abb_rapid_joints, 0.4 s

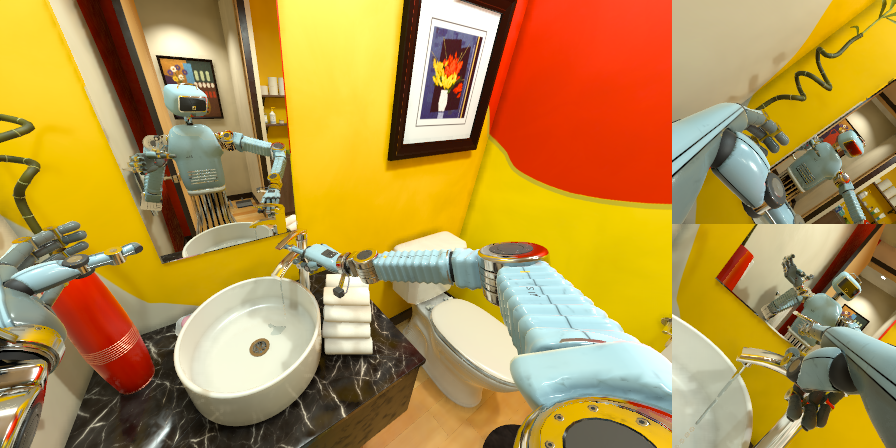R joints 50 69 -67 87 -15 -5 98, 658 -240 236, 33 15 -93, 86 37 36, 0, tips 36 125 88, 29 204 88, 5 76 110, -11 73 106, -24 82 104. L joints 24 18 -10 141 -12 -69 116, 536 126 528, 66 -75 6, -75 -67 -4, 108, tips 16 -23 126, 25 -155 127, 7 -155 127, -11 -156 122, -28 -156 103. Torso joints 460. Camera 110 -45 705, 77 -44 -46, -49 -87 0
T_ROB_R: MoveAbsJ [50.3,68.6,-66.9,86.8,-14.9,-5.0,97.5], vmax, fine, tool0;
T_ROB_R: g_MoveTo 0.0;
T_ROB_R: Set_thumb [35.8,125.1,87.8];
T_ROB_R: Set_index [29.3,204.1,87.5];
T_ROB_R: Set_middle [5.3,75.8,110.1];
T_ROB_R: Set_ring [-11.0,72.9,105.8];
T_ROB_R: Set_little [-24.3,81.7,104.5];
T_ROB_L: MoveAbsJ [24.4,18.0,-9.9,141.0,-11.6,-69.5,116.4], vmax, fine, tool0;
T_ROB_L: g_MoveTo 108.0;
T_ROB_L: Set_thumb [16.1,-22.9,126.4];
T_ROB_L: Set_index [24.9,-155.3,127.3];
T_ROB_L: Set_middle [6.5,-155.1,127.3];
T_ROB_L: Set_ring [-11.4,-155.8,122.4];
T_ROB_L: Set_little [-28.0,-155.7,103.1];
Set_torso [459.7];

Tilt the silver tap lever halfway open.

T_ROB_R: MoveAbsJ [51.2,69.4,-67.7,87.8,-14.2,-5.5,97.6], vmax, fine, tool0;
T_ROB_R: g_MoveTo 0.4;
T_ROB_R: Set_thumb [35.8,125.2,87.7];
T_ROB_R: Set_index [29.0,205.8,83.8];
T_ROB_R: Set_ring [-10.9,73.1,106.0];
T_ROB_R: Set_little [-21.3,79.4,99.9];
